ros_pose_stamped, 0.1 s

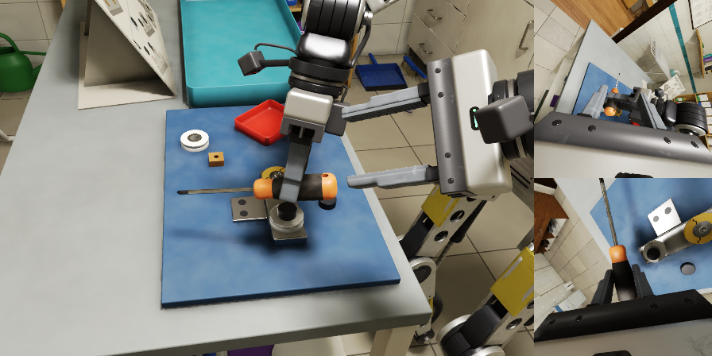R 514 73 130, 29 28 -91, -48 -78 -39, 33. L 492 171 255, 67 -57 -47, -19 -75 64, 54. Camera 703 488 530, -27 -71 -65, -94 33 2
right_pose: {position: {x: 0.5137, y: 0.0732, z: 0.1296}, orientation: {x: -0.939, y: 0.275, z: -0.100, w: 0.180}}
right_gripper: {position: 0.0326}
left_pose: {position: {x: 0.4921, y: 0.1711, z: 0.2551}, orientation: {x: 0.857, y: 0.043, z: 0.373, w: 0.354}}
left_gripper: {position: 0.0540}

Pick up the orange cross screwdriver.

right_pose: {position: {x: 0.5226, y: 0.0590, z: 0.1391}, orientation: {x: -0.912, y: 0.321, z: -0.091, w: 0.238}}
right_gripper: {position: 0.0000}
left_pose: {position: {x: 0.4939, y: 0.1484, z: 0.2460}, orientation: {x: 0.857, y: 0.031, z: 0.381, w: 0.346}}
